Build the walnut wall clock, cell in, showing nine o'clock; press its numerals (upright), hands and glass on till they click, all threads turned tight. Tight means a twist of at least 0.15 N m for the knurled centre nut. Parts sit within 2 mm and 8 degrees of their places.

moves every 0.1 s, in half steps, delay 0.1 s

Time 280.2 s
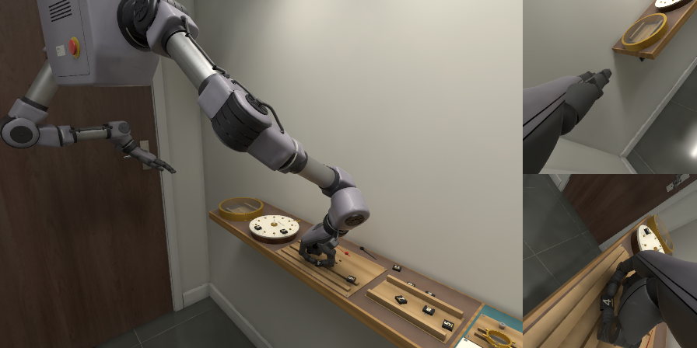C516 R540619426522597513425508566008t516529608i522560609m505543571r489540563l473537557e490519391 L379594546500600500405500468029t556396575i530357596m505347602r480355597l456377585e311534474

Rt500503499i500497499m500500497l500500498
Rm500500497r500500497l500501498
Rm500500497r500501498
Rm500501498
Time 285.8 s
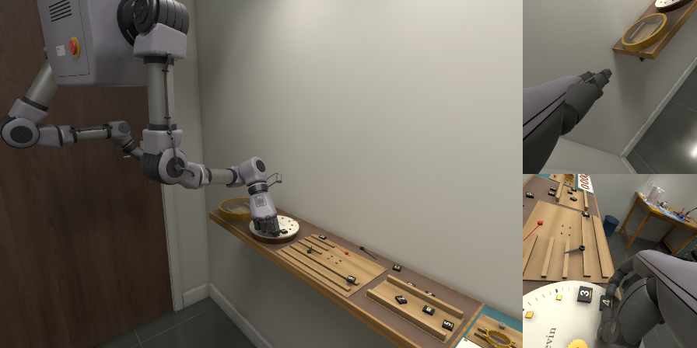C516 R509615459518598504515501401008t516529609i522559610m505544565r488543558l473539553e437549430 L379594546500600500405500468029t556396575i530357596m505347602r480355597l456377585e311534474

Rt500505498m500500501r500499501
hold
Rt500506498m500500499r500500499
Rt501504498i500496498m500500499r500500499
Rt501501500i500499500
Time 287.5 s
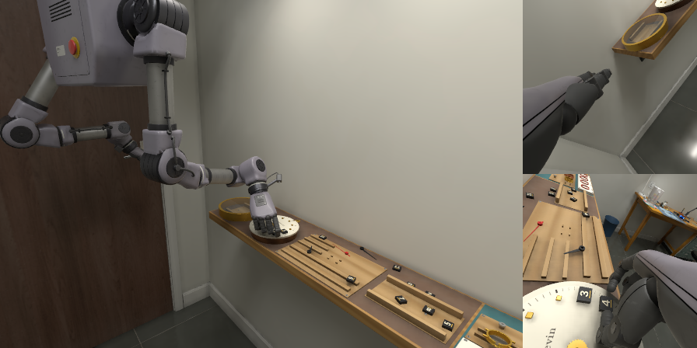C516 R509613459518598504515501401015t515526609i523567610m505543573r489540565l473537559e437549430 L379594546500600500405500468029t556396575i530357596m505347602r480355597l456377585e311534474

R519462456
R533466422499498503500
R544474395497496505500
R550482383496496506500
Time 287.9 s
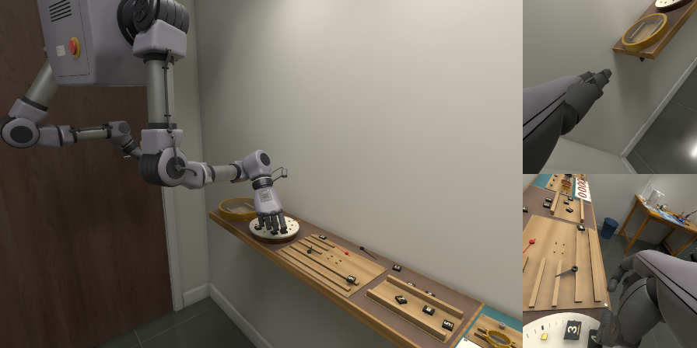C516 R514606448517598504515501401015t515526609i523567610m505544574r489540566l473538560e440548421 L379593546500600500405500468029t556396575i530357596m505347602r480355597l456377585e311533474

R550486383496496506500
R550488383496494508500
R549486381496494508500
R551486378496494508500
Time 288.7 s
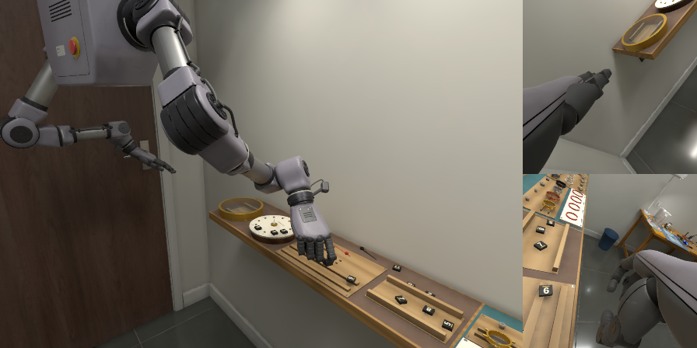C516 R536601394507600499524497403015t515526609i523567610m505544574r489540566l473538560e476510372 L379594546500600500405500468029t556396575i530357596m505347602r480355597l456377585e311533474

R549486385498494507500
R544488395497496505500
R536490412497498503500
R527492434499498503500
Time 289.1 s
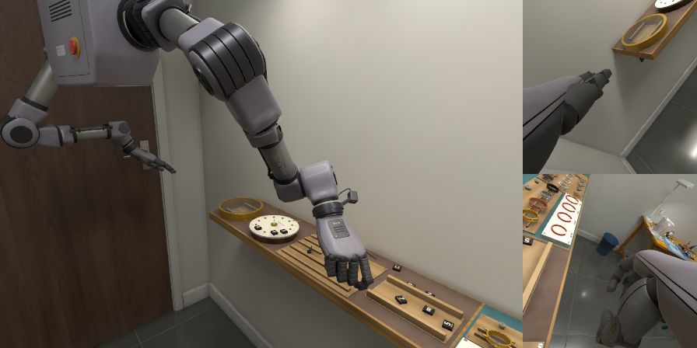C516 R545598375503600497527497404015t515526609i523567610m505544574r489540566l473538560e487494369 L379594546500600500405500468029t556396575i530357596m505347602r480355597l456377585e311533474

R520494453499498503500
R511496475
hold
hold
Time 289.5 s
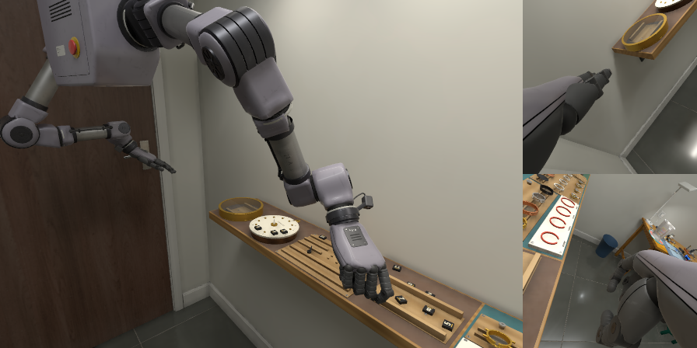C516 R548597367502600497528497404015t515526609i523567610m505544574r489540566l473538560e491488370 L379594546500600500405500468029t556396575i530357596m505347602r480355597l456377585e311533474

hold
B498496505
B494485517
B488470533
B484456548
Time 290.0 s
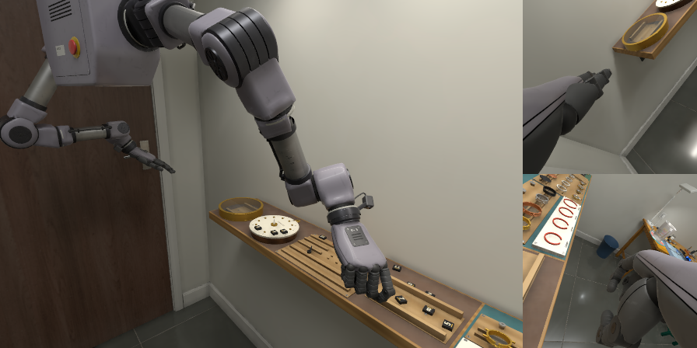C516 R551598368502600497530497405015t515526609i523567610m505544574r489540566l473538560e493488370 L378593544500600500406500466029t556396575i530357596m505347602r480355597l456377585e312534471

B481448556
B481446558
B482449555
B485457547
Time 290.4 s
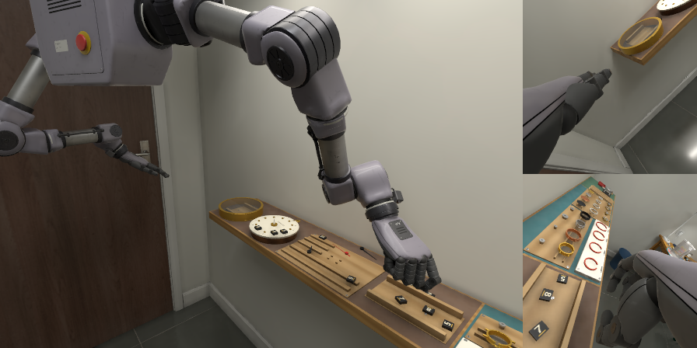C516 R579597376502600497546496411015t515526609i523567610m505544574r489540566l473538560e525488369 L379594520500600500413500451029t556396575i530357596m505347602r480355597l456377585e328533433

B489471533
B494486516
hold
hold
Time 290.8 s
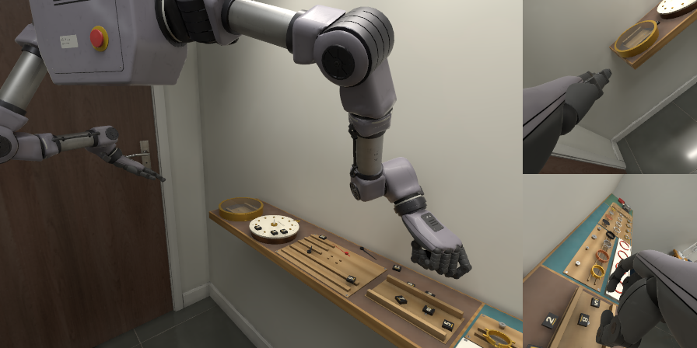C516 R592597382503600497553496415015t515526609i523567610m505544574r489540566l473538560e535488370 L381594509500600500417500444029t556396575i530357596m505347602r480355597l456377585e335533422

hold
hold
hold
hold
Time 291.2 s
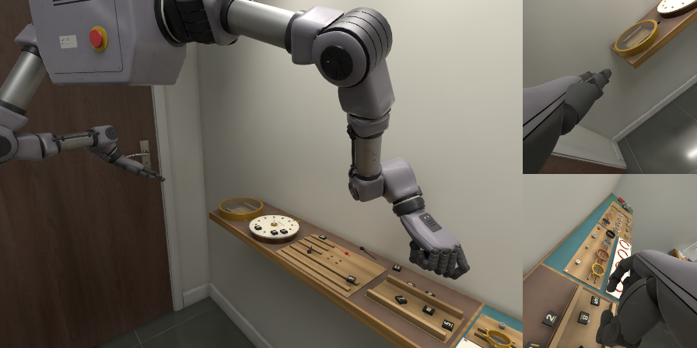C516 R591597383503600497553496415015t515526609i523567610m505544574r489540566l473538560e535488370 L380594510500600500417500444029t556396575i530357596m505347602r480355597l456377585e334534423

R501520497
R503544495
R498572494
R499582496
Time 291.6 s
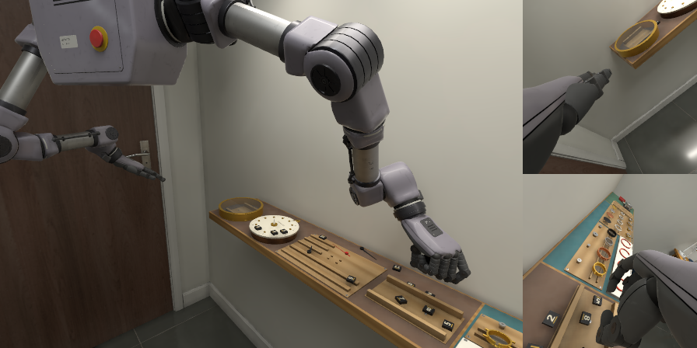C516 R592601382502600497552497415015t515526609i523567610m505544574r489540566l473538560e530497369 L380594510500600500417500444029t556396575i530357596m505347602r480355597l456377585e334534423

R497572497
R497554497
R499530498499502498500
hold
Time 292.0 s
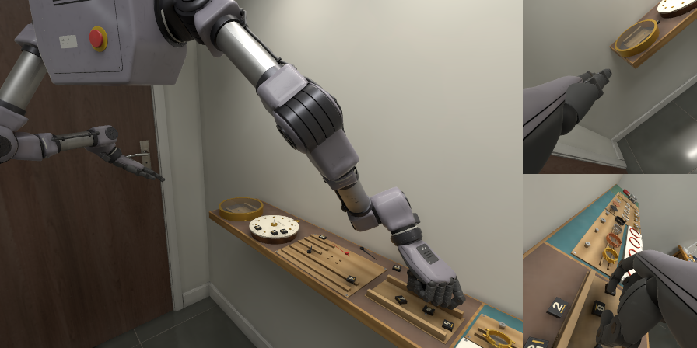C516 R591616381502600497552497415015t515526609i523567610m505544574r489540566l473538560e518518376 L380594510500600500417500444029t556396575i530357596m505347602r480355597l456377585e334534423

hold
hold
hold
R502502499
R501504497
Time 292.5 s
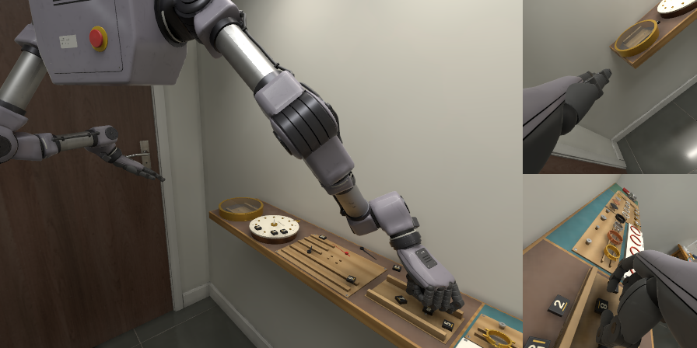C516 R591617381503600497552496414015t515526609i523567610m505544574r489540566l473538560e518519376 L380594510500600500417500444029t556396575i530357596m505347602r480355597l456377585e334534423

R501508497
R499510498
R498512501
R498512501
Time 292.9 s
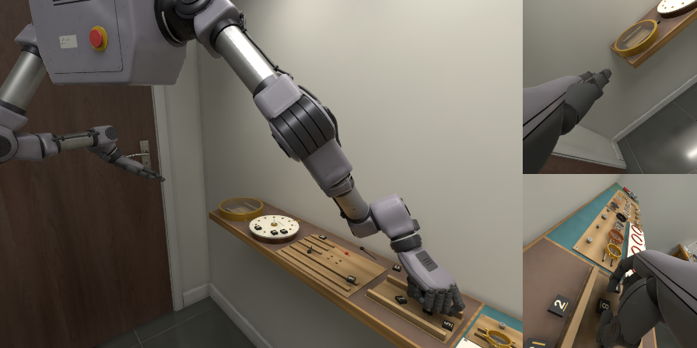C516 R591619381503600497552496415015t515526609i523567610m505544574r489540566l473538560e517521378 L380594510500600500417500444029t556396575i530357596m505347602r480355597l456377585e334534423

R500512500
R502510499
hold
R500504500
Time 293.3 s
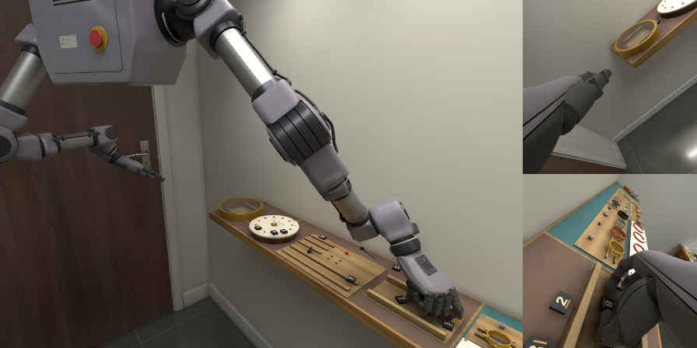C516 R592621381503600497552496415015t515526609i523567610m505544574r489540566l473538560e517523380 L380594510500600500417500444029t556396575i530357596m505347602r480355597l456377585e334534423

hold
hold
hold
Rt500501500i500497500
Rt500504500i500494500
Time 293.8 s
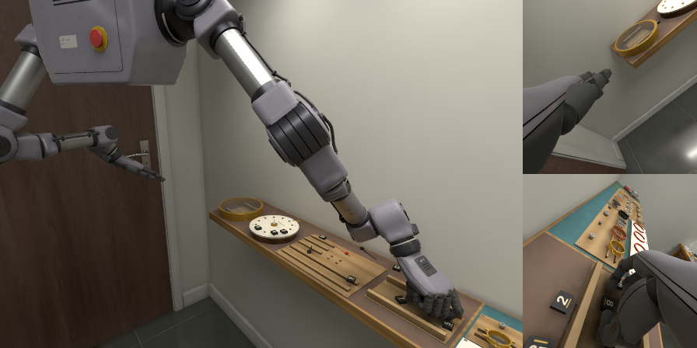C516 R592621381503600497552496415015t515526609i523567610m505544574r489540566l473538560e516523380 L380594510500600500417500444029t556396575i530357596m505347602r480355597l456377585e334534423

hold
Ri500494500
Rt500502500i500494500
Rt500498499i500499499
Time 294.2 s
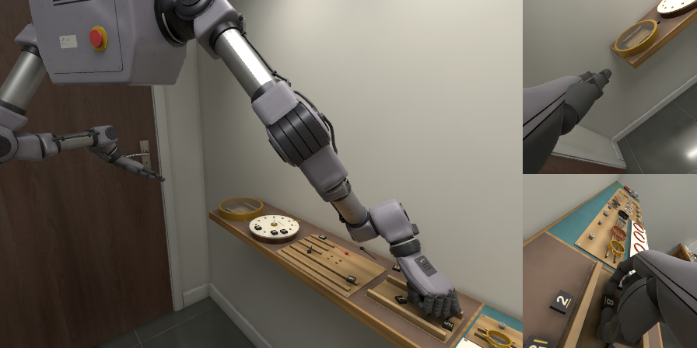C516 R592621381503600497552496414008t515529609i522561610m505544574r489540566l473538560e516523380 L380594510500600500417500444029t556396575i530357596m505347602r480355597l456377585e334534423

Rt501502498i500497497m500500499r500500499l500500499
Rt501506497i500495496m500500497r500500497l500500497
Rt501507497
Rt501508498i500493498m500500497r500500497l500500497
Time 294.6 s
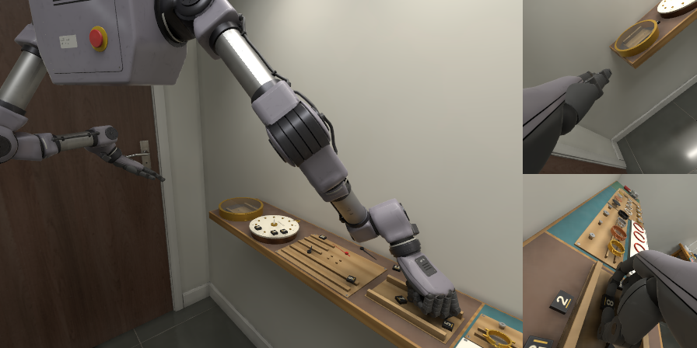C516 R592621381503600497552496414007t516529607i522559609m505544572r489540563l473538557e516523380 L380594510500600500417500444029t556396575i530357596m505347602r480355597l456377585e334534423

Rm500500497r500500497l500500498
Rm500500497l500500498
Ri500492496m500500497r500500497l500500498
R500498500m500500497l500501498
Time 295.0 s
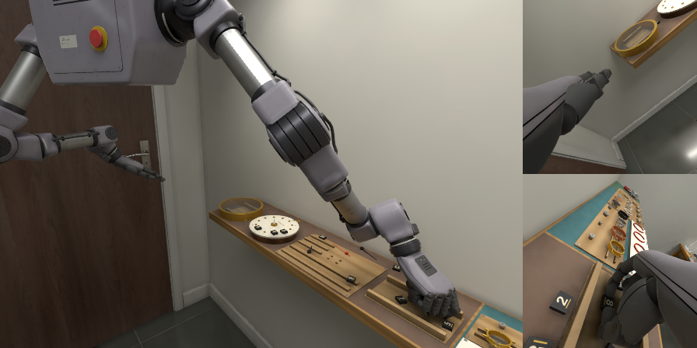C516 R592621381503600497552496414007t516530608i522559610m505544568r489540560l473538555e516523380 L380594510500600500417500444029t556396575i530357596m505347602r480355597l456377585e334534423

R500488500m500500497r500501497l500501498
R501472502500498500500
R497450505500496500500m500500497r500501498l500501498
R487436517500488500500
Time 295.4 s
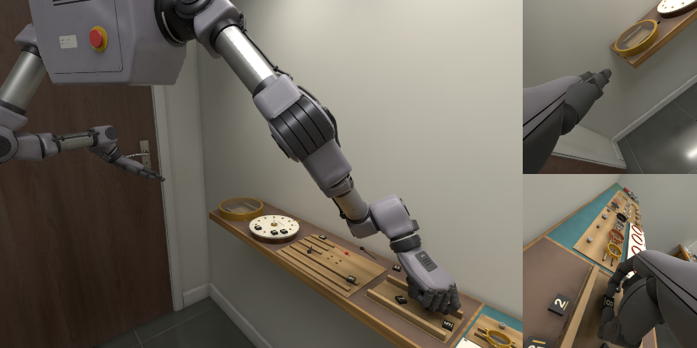C516 R591617381503600497552496415007t515530608i522559610m505544565r488541557l473539553e517520377 L380594510500600500417500444029t556396575i530357596m505347602r480355597l456377585e334534423

R462440544501472502500
R433452572499456503500m500501499r500502499l500501499
R417474593501442502500
R412492598501432502500
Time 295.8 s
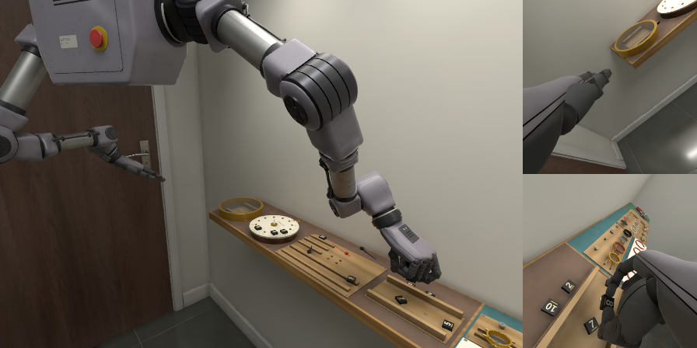C516 R582606391503600497571496429007t515530608i522559610m505544563r488542556l472540551e522505366 L380594510500600500417500444029t556396575i530357596m505347602r480355597l456377585e334534423

R412500598501426502500
R412500598501420502500
R415500595503418501500
R419500592503418501500
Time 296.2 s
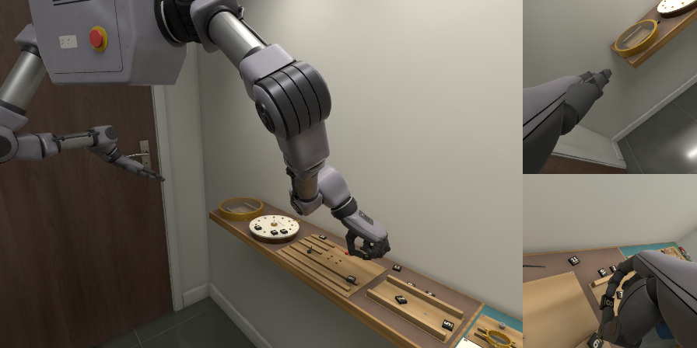C516 R562605414503600499598497482007t515530608i522559610m505545562r488543556l472540551e508509359 L380594510500600500417500444029t556396575i530357596m505347602r480355597l456377585e334534423

R422502589503418501500
R423502586503418501500
R425500586503418501500
R425500586502418499500
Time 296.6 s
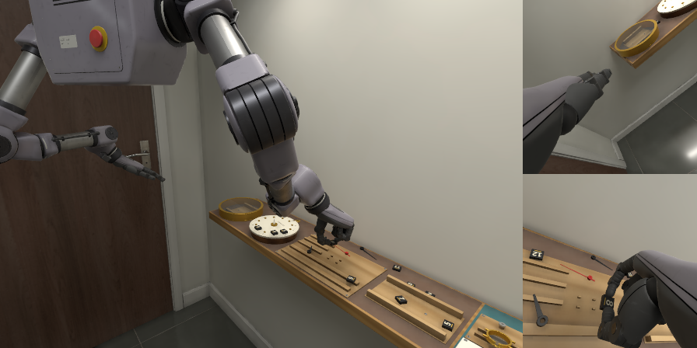C516 R547605429502600501595498532007t515530608i522559610m505545562r488543556l472540551e499512357 L380594510500600500417500444029t556396575i530357596m505347602r480355597l456377585e334534423

R424500588502418499500
R426500588501418502500
R427500585501422502500
R431500584503426501500
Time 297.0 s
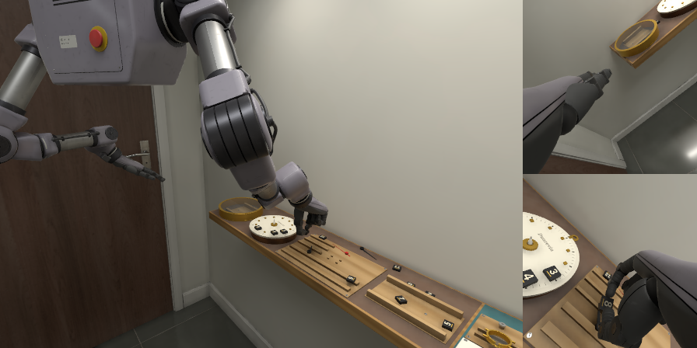C516 R532605447501600501562498579007t515530609i522559610m505545562r488543556l472540551e491519359 L380594510500600500417500444029t556396575i530357596m505347602r480355597l456377585e334534423

R424500588503426501500
R423500593501428502500
R417500599501428502500
R413500602503432501500
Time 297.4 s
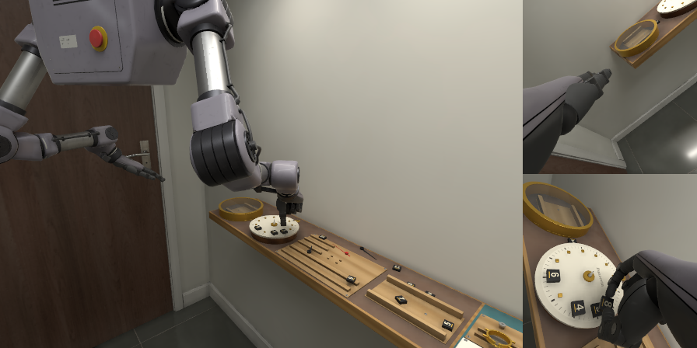C516 R516605464500600502515498599007t515530609i522559610m505545562r488543556l472540551e484529367 L380594510500600500417500444029t556396575i530357596m505347602r480355597l456377585e334534423

R417506594503442501500
R431514579501456502500
R451524556501470502500
R473530532501486502500
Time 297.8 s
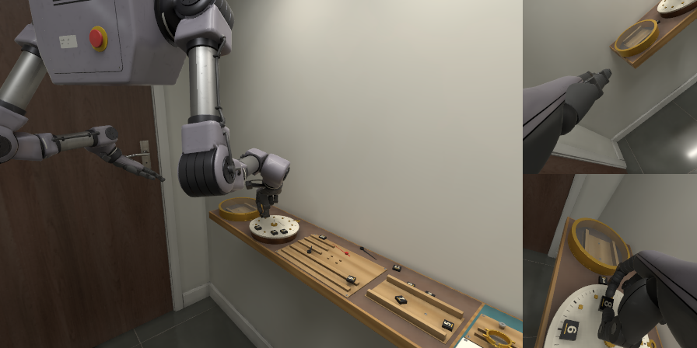C516 R500607482499600503478497597007t515530609i522559610m505545562r488543556l472540551e473542385 L380594510500600500417500444029t556396575i530357596m505347602r480355597l456377585e334534423

R489526512501494502500
hold
hold
hold
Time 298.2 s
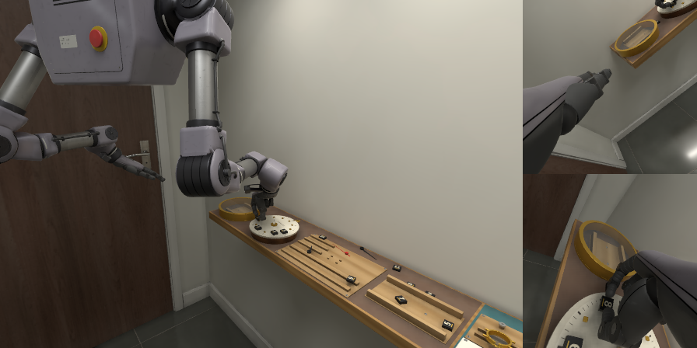C516 R498611484498600503473497596007t515530609i522559610m505545562r488543556l472540551e471544391 L380594510500600500417500444029t556396575i530357596m505347602r480355597l456377585e334534423

R501498502490498509500
R503498503483494518500
R508496506480492521500
R505498503481492519500
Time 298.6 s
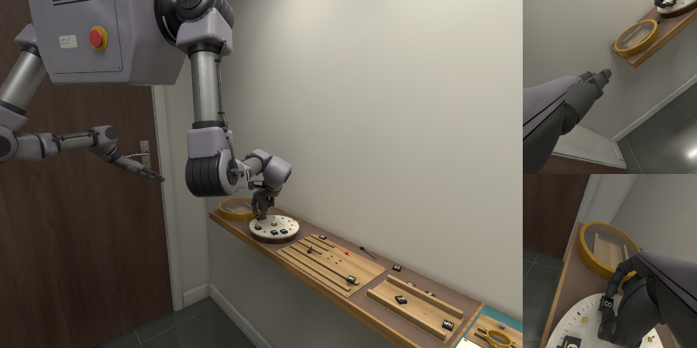C516 R498611485488599493470503595007t515530609i522559610m505545562r488543556l472540551e477546396 L380594510500600500417500444029t556396575i530357596m505347602r480355597l456377585e334533423

R501498502489494512500
hold
hold
hold
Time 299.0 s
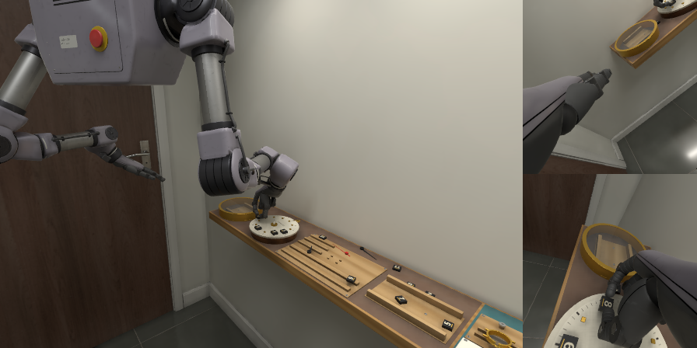C516 R498611485483598488467506594007t515530609i522559610m505545562r488543556l472540551e480546398 L380594510500600500417500444029t556396575i530357596m505347602r480355597l456377585e334534423

R498504501
R498506501
R498508501
R500508500
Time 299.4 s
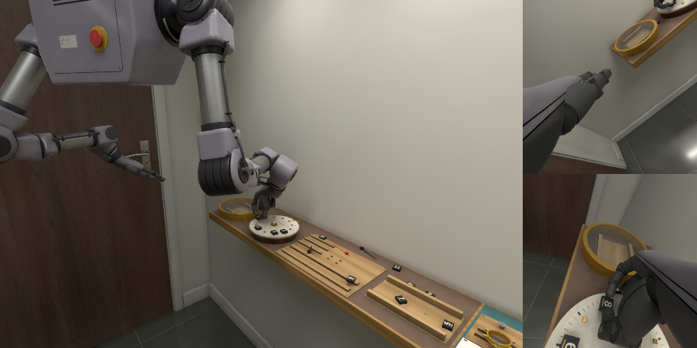C516 R498612485483598488467506594007t515530609i522559610m505545562r488543556l472540551e480546399 L380594510500600500417500444029t556396575i530357596m505347602r480355597l456377585e334534423

R500508500
R500508500
R500508500
R500506500
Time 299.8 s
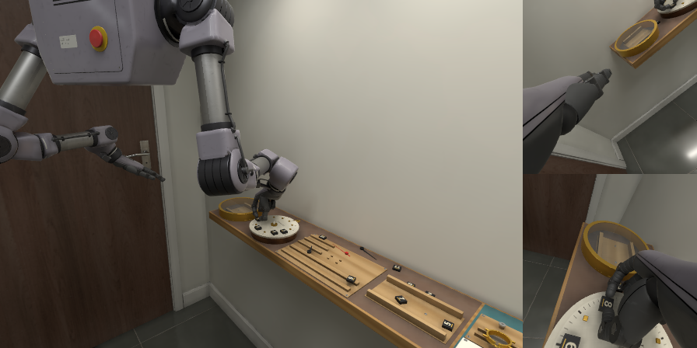C516 R498613485483598488467506594007t515530609i522559610m505545562r488543556l472540551e479546399 L380594510500600500417500444029t556396575i530357596m505347602r480355597l456377585e334534423

R500504500
hold
hold
R500500500
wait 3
Rt501505498i500496498
Rt500501500i500499500
Rt500499500i500501500
hold
Rt500498500i500502500
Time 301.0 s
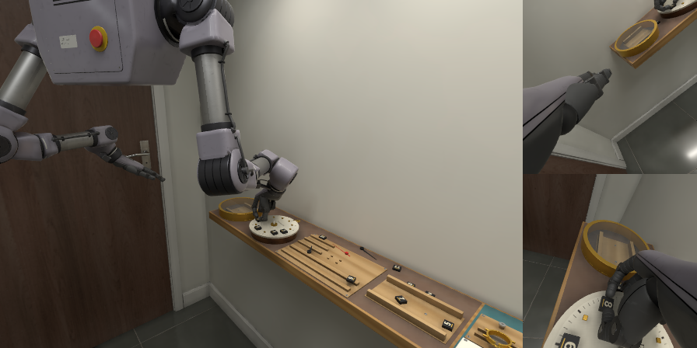C516 R498614485483598488467506594008t515529609i522559610m505545562r488543556l472540551e479546399 L380594510500600500417500444029t556396575i530357596m505347602r480355597l456377585e334534423

Rt500497500i500505500m500499503r500499503l500499502
Rt500494500i501508500m500499506r500499505l500499504
Rt500496500r500499505l500499504
Rt500499500m500500506r500499505l500499505
Rm500500506r500499505l500499504
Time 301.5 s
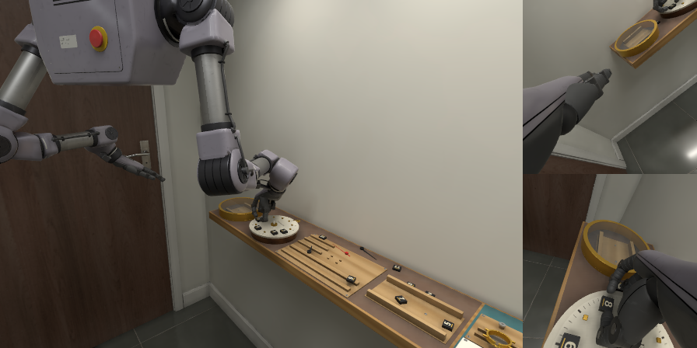C516 R498614485483598488467506594016t515524609i523566610m505544568r488542560l473539554e479546399 L380594510500600500417500444029t556396575i530357596m505347602r480355597l456377585e334534423

R500496500m500500505r500499504l500499504
R500488500r500499503
R503480491500498500500
R518476471502492499500
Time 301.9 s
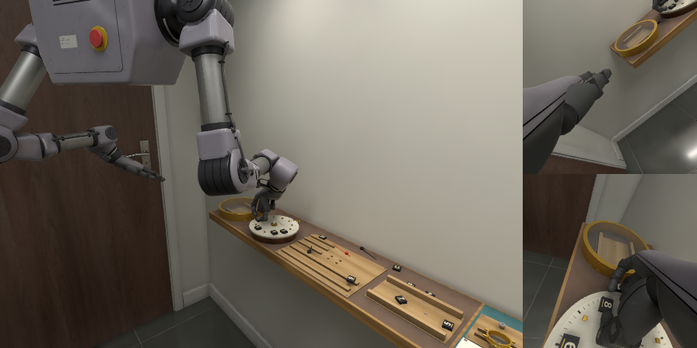C516 R498612485483598488467506594016t515525609i523567610m505543574r489540566l473538559e480546398 L380594510500600500417500444029t556396575i530357596m505347602r480355597l456377585e334534423

R535478446504482499500
R554486419506464500500
R564494401506448500500
R573500390508434499500
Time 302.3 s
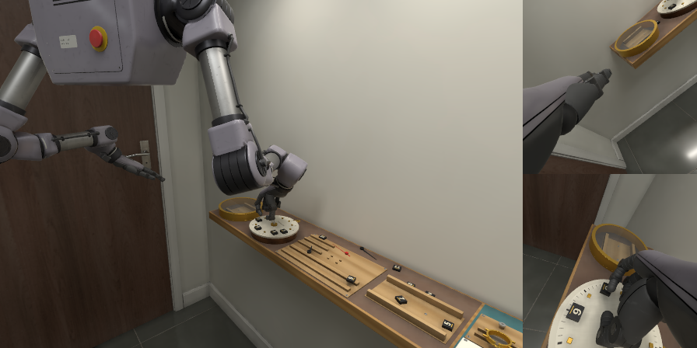C516 R506608472486598488450503587016t515525609i523567610m505544574r489540566l473538559e499536385 L380594510500600500417500444029t556396575i530357596m505347602r480355597l456377585e334533423

R571500390511428501500
R569500395511422503500
R569500395509418501500
R566500398509420501500
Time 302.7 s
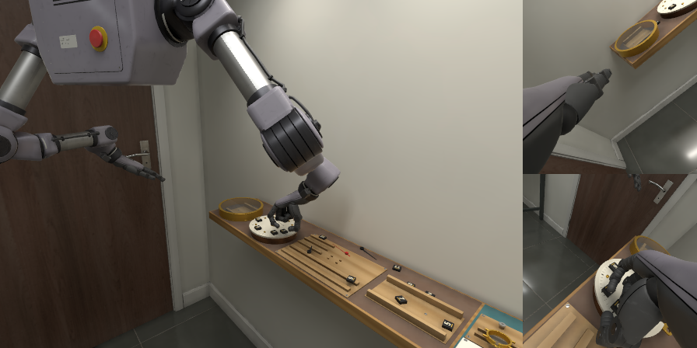C516 R519608452492599490417499556016t515525609i523567610m505544574r489540566l473538559e516524381 L380594510500600500417500444029t556396575i530357596m505347602r480355597l456377585e334533423

R567500396509418501500
R568500393509418501500
R569502391507420502500
R571502390506426500500
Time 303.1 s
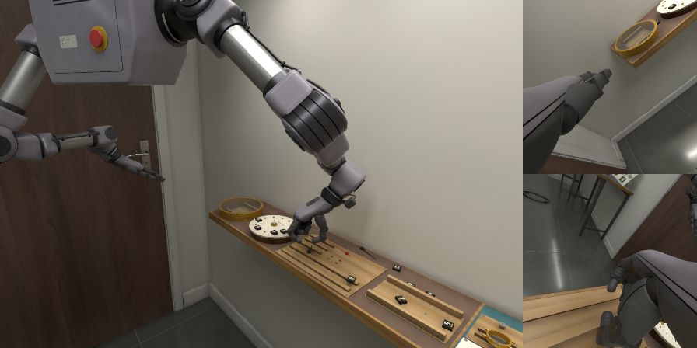C516 R534608431496600494400496501016t515525609i523567610m505544574r489540566l473538559e524517381 L380594510500600500417500444029t556396575i530357596m505347602r480355597l456377585e334533423

R571506395504434501500
R569514408502446499500
R559524435502462499500
R542532467502478499500
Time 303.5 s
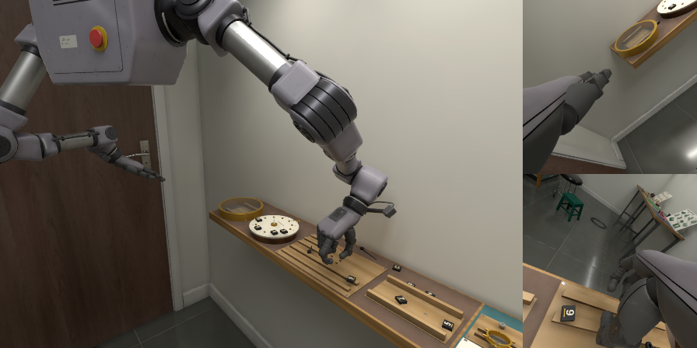C516 R550610409498600498412497452016t515525609i523567610m505544574r489540566l473538559e526515381 L380594510500600500417500444029t556396575i530357596m505347602r480355597l456377585e334534423

R525532492
R509520503
R501508502497498499500
hold
